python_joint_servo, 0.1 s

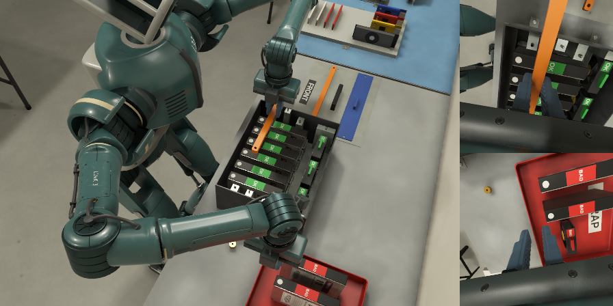R joints 123 55 -121 99 -72 85 128, 464 -304 189, -1 0 -100, 100 -1 -1, 18. L joints 107 38 -96 127 -77 86 -3, 326 109 169, 0 1 -100, 100 -2 0, 15. Torso joints 367. Base. Camera 514 -627 1017, -23 54 -81, 92 39 -1
right.servo_j([2.153, 0.955, -2.114, 1.721, -1.254, 1.479, 2.242])
right.gripper.move(0.018)
left.servo_j([1.862, 0.668, -1.669, 2.223, -1.341, 1.510, -0.052])
left.gripper.move(0.015)
torso.move(0.367)
base.move(0.000, 0.000, 0.000)

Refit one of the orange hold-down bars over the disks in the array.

right.servo_j([2.153, 0.954, -2.114, 1.724, -1.255, 1.479, 2.246])
left.servo_j([1.850, 0.457, -1.660, 2.155, -1.343, 1.466, 0.087])
left.gripper.move(0.000)
